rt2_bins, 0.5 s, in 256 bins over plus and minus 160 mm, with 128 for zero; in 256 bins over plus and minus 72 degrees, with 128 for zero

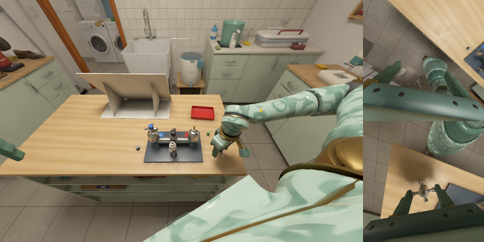R 282 -303 56, 0 0 -100, -11 99 0, 57. L 413 303 281, 0 0 -100, 0 -100 0, 110. Base. Head -27 48. Camera 130 -36 539, 59 -30 -75, -45 -89 0

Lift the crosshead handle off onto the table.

0 120 130 103 128 128 113 146 128 128 128 128 128 128 0 128 128 128 128 128
